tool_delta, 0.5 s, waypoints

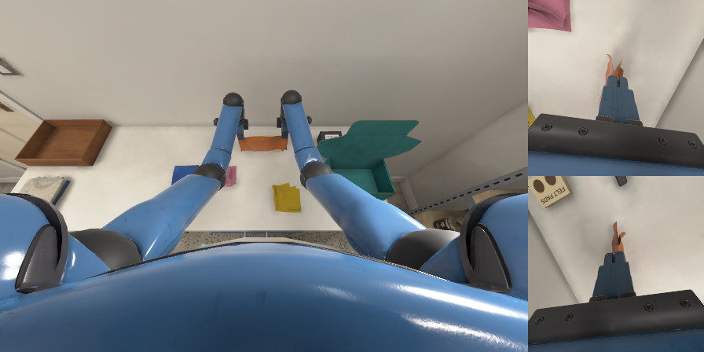R 103 688 577, 0 100 8, 0 8 -100, 2. L -117 698 578, 0 100 8, 0 -8 100, 2. Base. Head 0 63. Camera 842, 0 89 46, 100 0 0

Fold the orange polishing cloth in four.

R500505514504500500498 L500495513497500500498 B500501500
